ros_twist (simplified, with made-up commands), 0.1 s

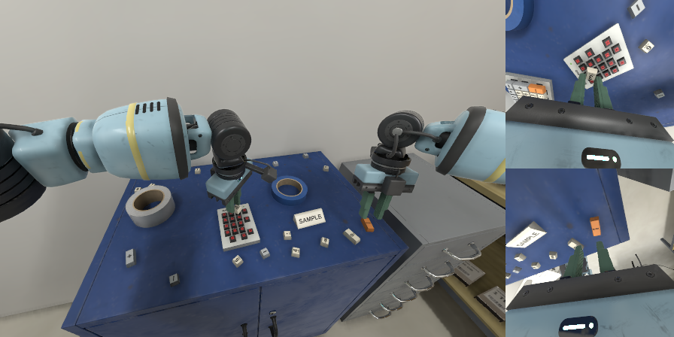R 458 -331 65, -24 5 -97, -14 -99 -2, 26. L 517 6 70, 9 1 -100, -81 58 -6, 17. Base. Camera 195 -10 436, 78 -8 -62, -11 -99 0

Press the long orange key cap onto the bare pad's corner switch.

right_twist: {linear: {x: -0.006, y: -0.024, z: -0.044}, angular: {x: 0.00, y: 0.00, z: 0.00}}
right_gripper: {position: 0.026}
left_twist: {linear: {x: -0.073, y: -0.039, z: -0.013}, angular: {x: 0.25, y: -0.15, z: -1.63}}
left_gripper: {position: 0.015}
cmd_vel: {linear: {x: 0.000, y: 0.000}, angular: {z: 0.00}}
